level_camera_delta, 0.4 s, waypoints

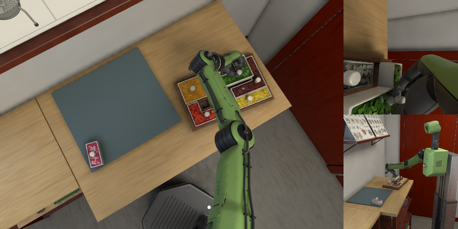R 268 964 351, 62 69 -37, 49 3 87, 11, tips 16 33 124, 25 58 125, 7 60 125, -10 43 56. Base. Camera 1079, 0 98 18, 100 0 0

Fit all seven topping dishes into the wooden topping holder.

R500504500500499500489t501518494i498490496m500491497r500499501 B500500500
